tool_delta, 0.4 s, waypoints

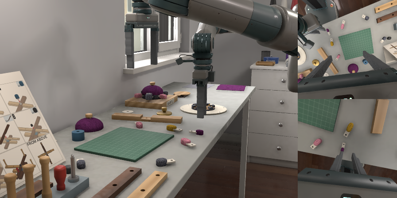R 194 320 1296, 1 100 1, 33 -1 95, 36. L -21 126 1240, 0 100 0, -57 0 -82, 128. Base. Camera 1195, 0 20 98, 100 1 0

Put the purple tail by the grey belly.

R500477531501500513500 L500500500500500500500 B500500500
